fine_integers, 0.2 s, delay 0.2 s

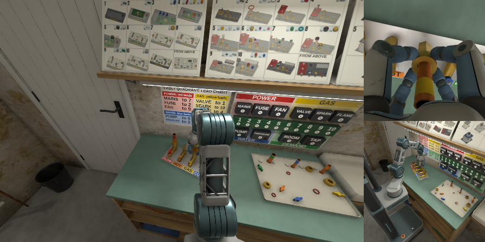R 568 200 85, 0 0 -100, -77 -64 0, 36, tips 0 -27 156, 27 0 156, 0 28 157, -28 0 157. Base. Camera 25 180 736, 78 15 -61, 19 -98 0
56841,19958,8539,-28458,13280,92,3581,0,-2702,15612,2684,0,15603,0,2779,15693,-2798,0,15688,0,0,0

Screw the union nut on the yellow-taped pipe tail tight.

56876,19859,8644,-29640,10241,-9,4386,0,-3203,15650,3164,0,15622,0,3115,15714,-3151,0,15702,-1,1,4
